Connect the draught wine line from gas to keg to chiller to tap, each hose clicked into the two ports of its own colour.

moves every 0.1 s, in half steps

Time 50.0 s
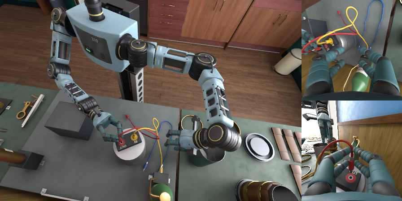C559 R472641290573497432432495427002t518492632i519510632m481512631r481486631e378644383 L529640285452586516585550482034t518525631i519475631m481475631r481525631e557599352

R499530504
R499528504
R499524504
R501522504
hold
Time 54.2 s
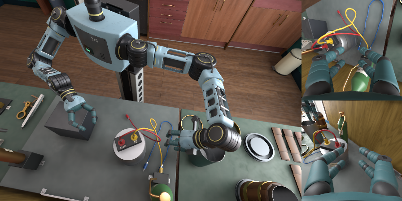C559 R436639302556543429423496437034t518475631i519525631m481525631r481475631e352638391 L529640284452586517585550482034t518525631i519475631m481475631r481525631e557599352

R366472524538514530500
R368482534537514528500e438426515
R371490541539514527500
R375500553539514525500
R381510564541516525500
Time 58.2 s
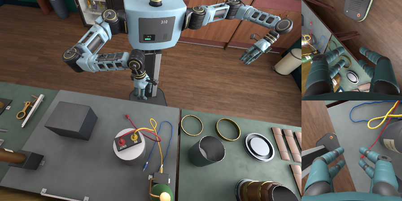C559 R498652353516598493458500409034t518475631i519525631m481525631r481475631e416615373 L654640412454586480575550543034t518525631i519475631m481475631r481525631e629599481

hold
hold
hold
hold
R464526492500514500500
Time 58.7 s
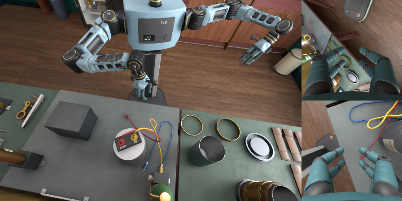C559 R498652352516598493458500409034t518475631i519525631m481525631r481475631e416615373 L654640412454586480575550543034t518525631i519475631m481475631r481525631e629599480

R429556478500530498500
R407584470498540498500
R403600471498546498500
R410608473498546498500
R414612475498546498500
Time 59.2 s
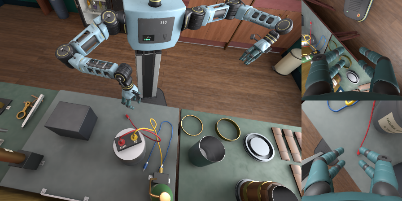C559 R481670346515598488434501425034t518475631i519525631m481525631r481475631e404618383 L653640411454586480575550543034t518525631i519475631m481475631r481525631e629599480

R425618477496546499500
R436618481496544501500
R455588490496532501500
R475550496498518500500
hold
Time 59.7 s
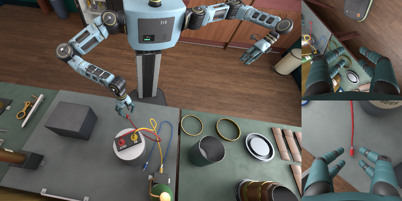C559 R471688343512598484419500442034t518475631i519525631m481525631r481475631e399622390 L653640411454586480575550543034t518525631i519475631m481475631r481525631e629599480

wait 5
R500498500
hold
hold
R498500500
hold
hold
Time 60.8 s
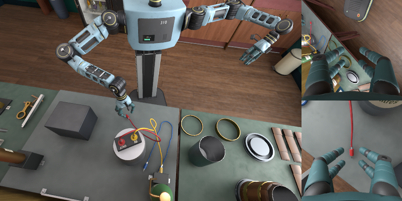C559 R471688343511598484418500442034t518475631i519525631m481525631r481475631e399622390 L653640411454586480575550543034t518525631i519475631m481475631r481525631e629599480

R502528498t500502499i500496499m500496499r500504499
R505558493500498500500t500511497i500483495m500483495r500517495e515518491
R508582488500496498500t500504500i500494499m500494499r500506499
R508588486t500512496i500481493m500481493r500519493
R506576491t500496502i500507503m500506503r500493503
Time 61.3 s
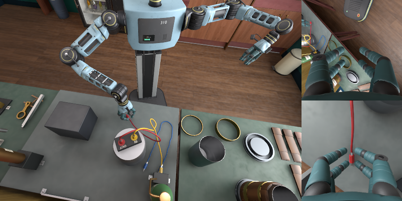C559 R472701341512598484419500441011t518484628i519511627m481512627r481489627e402626389 L653640411454586480575550543034t518525631i519475631m481475631r481525631e629599480

R505556493498498500500i500508503m500507503r500492503
R502532498
hold
Ri500502500
hold
R498500500m500501500
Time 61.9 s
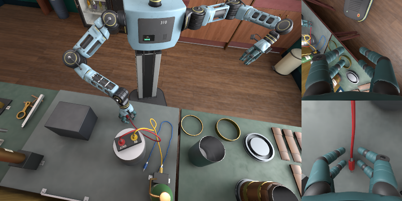C559 R473706340512598483420500440028t518478631i519522631m481521631r481478631e405629388 L653640411454586480575550543034t518525631i519475631m481475631r481525631e629599480

hold
Rt500505500i500495500m500495500r500506500
hold
Rt500505500m500495500
Rt500505500i500495500m500494500r500506500
Rt500505500i500495500m500495500r500506500
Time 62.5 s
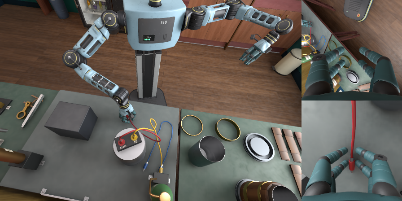C559 R473706340512598483420500440015t518484631i519516631m481516631r481485631e405629388 L653640411454586480575550543034t518525631i519475631m481475631r481525631e629599480

Rt500505500i500495500m500494500
Rt500505500i500495500m500500499r500500499
Rt500505500i500495500m500500499r500500499
Rt500505500i500495500
Rt500505500i500495500
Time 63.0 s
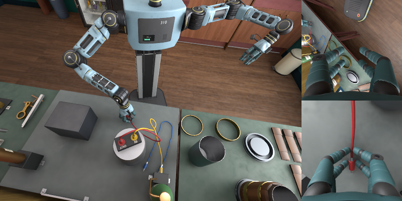C559 R473706340512598483420500440004t518490632i519511632m481516631r481485631e405629388 L653640411454586480575550543034t518525631i519475631m481475631r481525631e629599480

Rt500506500i500494500
Rt500507499i500493499
Rt500508496i500490495m500491497r500509497
Rt500519490i500474486m500475489r500525489
Rt500528483i500462473m500463478r500537478
Rt500530481i500459469m500461474r500539474
